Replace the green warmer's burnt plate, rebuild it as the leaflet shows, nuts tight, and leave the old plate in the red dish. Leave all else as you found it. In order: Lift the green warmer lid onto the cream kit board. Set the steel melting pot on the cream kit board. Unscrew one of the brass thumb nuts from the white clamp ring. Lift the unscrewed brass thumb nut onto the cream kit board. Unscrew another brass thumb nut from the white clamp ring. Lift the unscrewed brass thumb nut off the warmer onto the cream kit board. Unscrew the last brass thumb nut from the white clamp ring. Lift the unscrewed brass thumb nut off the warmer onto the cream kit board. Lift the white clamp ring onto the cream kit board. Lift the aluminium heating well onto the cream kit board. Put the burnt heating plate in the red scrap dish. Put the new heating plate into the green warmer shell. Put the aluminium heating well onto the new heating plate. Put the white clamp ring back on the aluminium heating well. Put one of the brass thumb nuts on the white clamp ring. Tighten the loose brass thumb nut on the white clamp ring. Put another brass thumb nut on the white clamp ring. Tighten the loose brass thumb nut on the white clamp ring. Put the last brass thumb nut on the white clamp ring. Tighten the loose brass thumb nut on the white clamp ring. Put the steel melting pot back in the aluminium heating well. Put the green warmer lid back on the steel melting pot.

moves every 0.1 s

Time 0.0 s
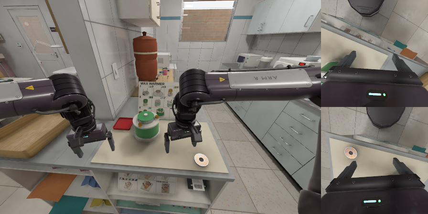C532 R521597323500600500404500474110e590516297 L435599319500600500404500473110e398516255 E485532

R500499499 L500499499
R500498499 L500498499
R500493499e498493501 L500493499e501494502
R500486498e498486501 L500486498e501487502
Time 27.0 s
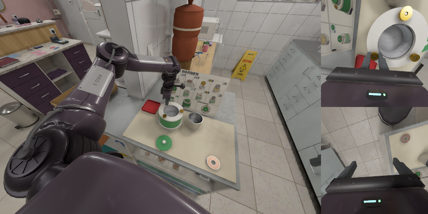C548 R629591266500600500416500555110e615515193 L511638383500600500489500401022e458541338 E534548

L499499499500443500500
L499499499500441500500
L499499499500442500500
L499499499501442500500e500509501
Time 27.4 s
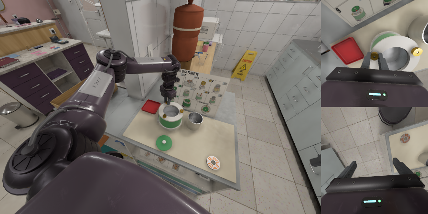C548 R629591266500600500416500555110e615514193 L511638383500600500571500429022e456546338 E534548

L499499499501442500500e503504500
L499499499500442500500e505500500
L499499498500442500500e504500500
L499499498500442500500e504499500
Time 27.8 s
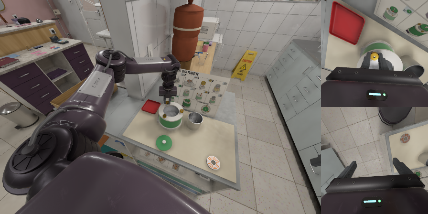C548 R629590266500600500416500555110e615514193 L511638383500600500599500511022e456546338 E534548

L499499498500442500500e504499500
L499499498500441500500e505502500
L499499498500442500500e505500500
L499499499500442500500
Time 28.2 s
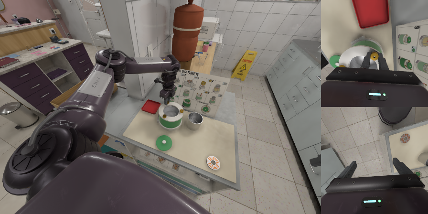C548 R629591266500600500416500555110e615515193 L511638383500600500554500584022e456546338 E534548

L499499499500442500500e505502500
L499499499500441500500e505500500
L499499499500441500500e505501500
L500499499500442500500e506501500
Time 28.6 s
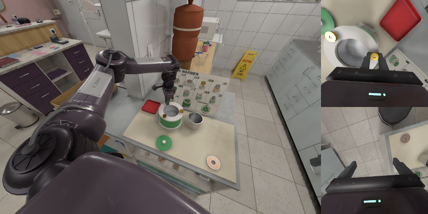C548 R629591266500600500416500555110e615515193 L511638383500600500467500594022e456547338 E534548

L499499499500442500500e505503500
L499499499500442500500e504501500
L499499499500441500500
L499499499500446500510e504500500
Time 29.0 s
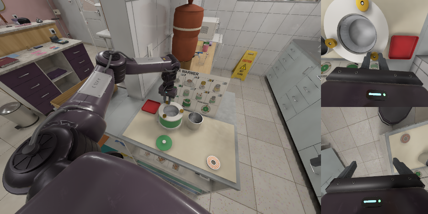C548 R629590266500600500416500555110e615514193 L511638383500600500406500534022e456547338 E534548

L499499499500468500509
L499499499500493500500
L499499499500515500500
L499499499500532500500
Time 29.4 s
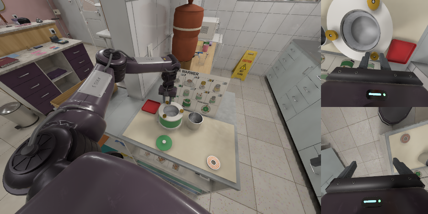C548 R629590266500600500416500555110e615514193 L511638383500600500406500533031e456546338 E534548

L499499499500545500500e507491499
L499499499500554499500
L499499499500557499500
L499500499501558500500e509488498
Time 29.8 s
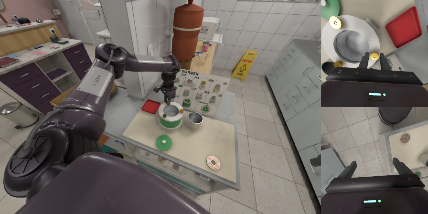C548 R629590266500600500416500555110e615514193 L511638383500600500460500592031e457542338 E534548

L499499499501558500500e508493499
L499499499500558500500e505501500
L498500499500558500500
L499500499500558500500e506502500
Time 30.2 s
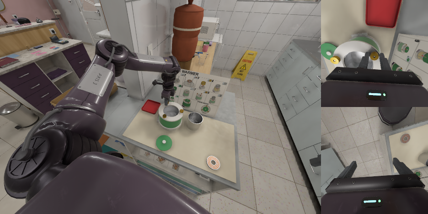C548 R629591266500600500416500555110e615515193 L511638383500600500547500588031e458539337 E534548

L499499499500558500500e504503500
L498500498500558500500e504502500
L499499498501559500500e504501500
L499499499501559500500e503502500
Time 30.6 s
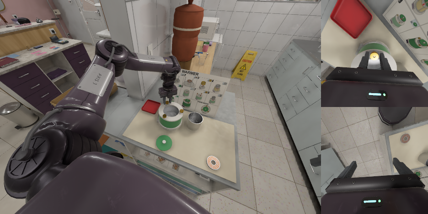C548 R629590266500600500416500555110e615514193 L511638383500600500598500518031e458539337 E534548

L498499499500558500500e503503500
L498499499500558500500e503502500
L499499500500558500500e505501500
L499499499500558500500e504504501
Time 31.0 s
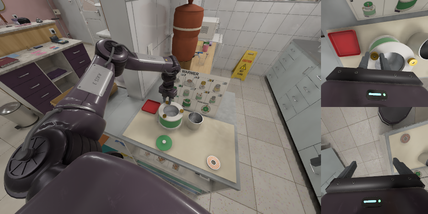C548 R629590266500600500416500555110e615515193 L511638384500600500576500435031e458539337 E534548

L499500499500558500500
L499500499500558500500e505502500
L500499499500558500500e504504500
L498500499500558500500e504503500
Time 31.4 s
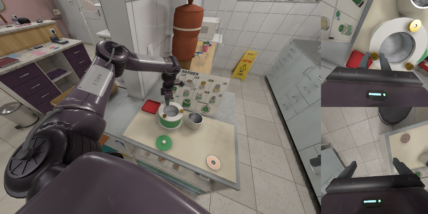C548 R629590266500600500416500555110e615514193 L511638383500600500497500400031e458540338 E534548

L499499499500558500500
L499499499500554500485
L499499499500533500500
L499499498500507500500
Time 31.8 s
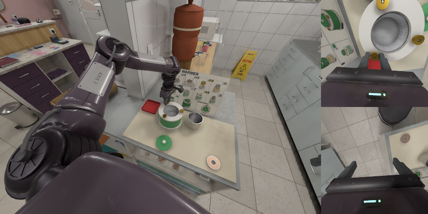C548 R629590266500600500416500555110e615514193 L511638383500600500439500421027e459537337 E534548

L499499499500484500500
L499499499500468499500
L499499499500455499500
L499499499500446500500
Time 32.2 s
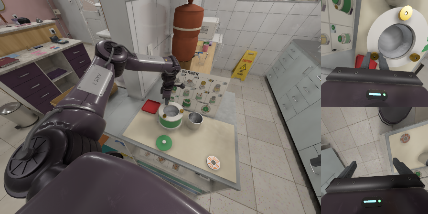C548 R629590266500600500416500555110e615514193 L511638383500600500490500401024e458540337 E534548

L499499499500443500500
L499499499500442500500
L499499499500442500500
L499499499500442500500e502509501
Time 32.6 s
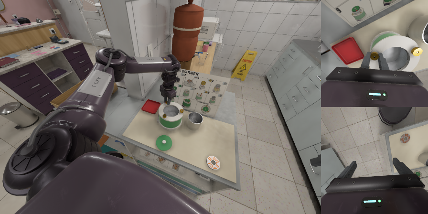C548 R629590266500600500416500555110e615514193 L511638383500600500571500429024e456545338 E534548

L499499499500442500500e502505501
L499499499500441500500e505501500
L499499499500441500500
L499499499500442500500e504500500
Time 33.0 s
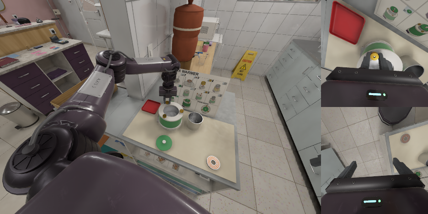C548 R629590266500600500416500555110e615514193 L511638383500600500599500512024e456547338 E534548

L499499499500442500500e505498500
L499499499500442500500e505502500
L499499499500442500500e504500500
L499499499500442500500
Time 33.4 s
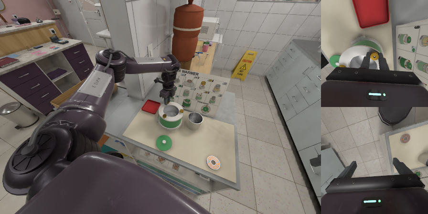C548 R629590266500600500416500555110e615514193 L511638383500600500553500585024e456546338 E534548

L499499499500442500500e504501500
L499499499500442500500e505499500
L499499499500442500500e505500500
L499499499500441500500e505502500
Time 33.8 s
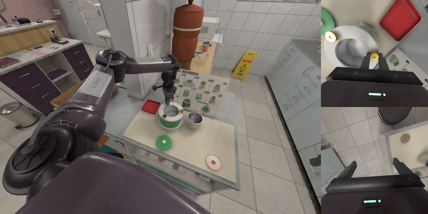C548 R629591266500600500416500555110e615515193 L511638383500600500467500595024e456546338 E534548

L499499499500441500500e504501500
L499499499500442500500e504500500
L499499499500442500500e505502500
L499499499500446500510e505500500
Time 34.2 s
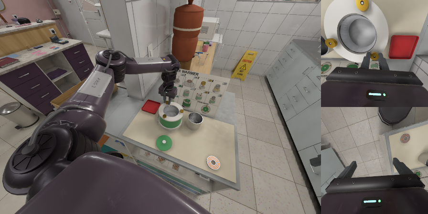C548 R629591266500600500416500555110e615515193 L511638383500600500406500534024e456547338 E534548

L499499499500467500507
L499499499500490500500
L499499499500500500500
hold
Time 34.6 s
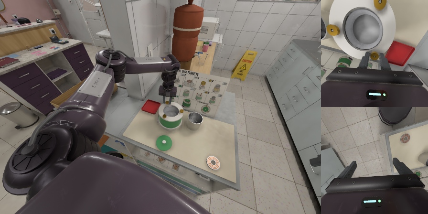C548 R629591266500600500416500555110e615515193 L511638384500600500401500517031e456546338 E534548

hold
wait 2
L499499499500516500500
L499499499500533500500
L499499499500545500500
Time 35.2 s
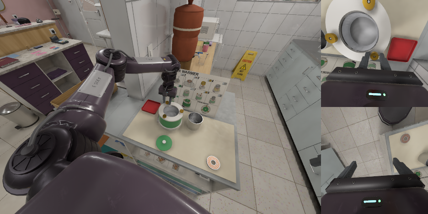C548 R629591266500600500416500555110e615515193 L511638384500600500409500541031e456545338 E534548

L499499498500553500500e507490499
L499499498500557500500
L499499499500558500500
L499500499500558500500
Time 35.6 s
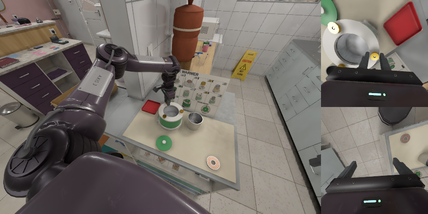C548 R629591266500600500416500555110e615515193 L511638383500600500471500596031e458541338 E534548

L499499499500558499500e505497499
L499499499500559499500e503499499
L498499499500558500500e504502500
L498499499501558500500e505505501
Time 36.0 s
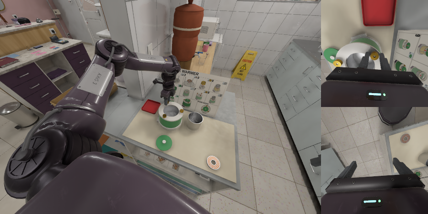C548 R629590266500600500416500555110e615514193 L511637383500600500556500583031e458539337 E534548

L499500499501558500500
L499500499500558500500e505502500
L499498499500558500500e503503500
L498500499500558500500e504502500
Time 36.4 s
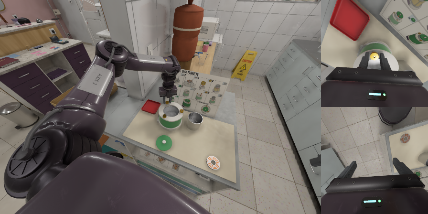C548 R629590266500600500416500555110e615514193 L511638383500600500600500508031e458540338 E534548

L499499499500559500500e505501500
L499499499500558500500e504502500
L499500498500558500500e504503500
L499499499500558500500
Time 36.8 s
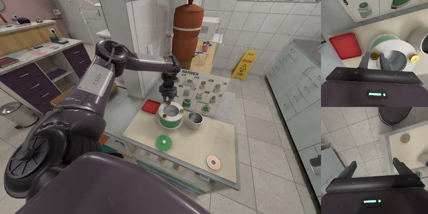C548 R629590266500600500416500555110e615514193 L511638383500600500568500427031e458539337 E534548

L499499499500558499500e504500500
L499499499500558500500e503506501
L498500499500558500500
L499500499500559500500e505501500
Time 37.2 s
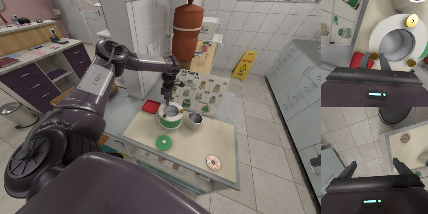C548 R629590266500600500416500555110e615514193 L511638383500600500486500401031e458539337 E534548

L499499499500554500485
L499499499500532500500
L499499499500507500500
L499499499500485500500
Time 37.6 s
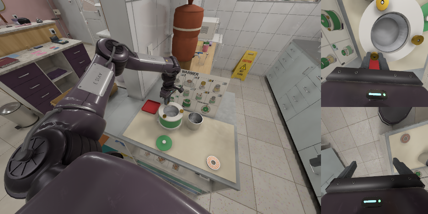C548 R629591266500600500416500555110e615515193 L511638383500600500440500420023e459538337 E534548

L499499499500468500500
L499499499500455500500
L499499499500446500500
L499499499500442500500
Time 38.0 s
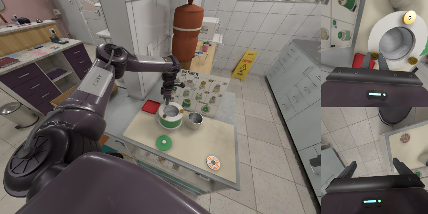C548 R629591266500600500416500555110e615515193 L511638383500600500500500400022e457543338 E534548

L499499499500442500500
L499499499500442500500
L499499499500442500500e501505501
L499499499500442500500
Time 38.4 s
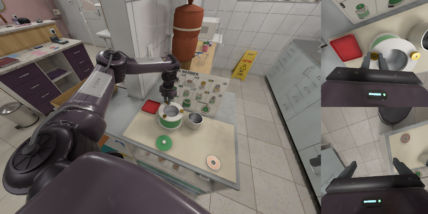C548 R629591266500600500416500555110e615515193 L511638383500600500578500438022e456547338 E534548

L499499499500442500500e504500500
L499499499501442500500
L499499499500442500500e503499500
L499499499500441500500e505497500
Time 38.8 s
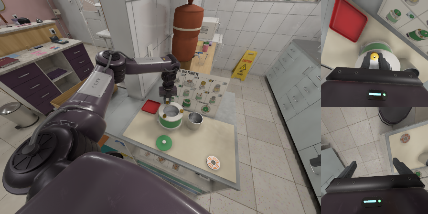C548 R629590266500600500416500555110e615514193 L511638383500600500598500522022e456546338 E534548

L499499499500441500500e504499500
L499499499500442500500e504500500
L499499499500442500500
L499499499500442500500e505503500
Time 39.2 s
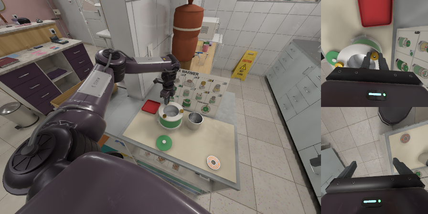C548 R629590266500600500416500555110e615514193 L511638384500600500543500590022e456547338 E534548

L499499499500442500500e505499500
L499499499500441500500e505500500
L499499499500442500500e504500500
L499499499500442500500e505501500
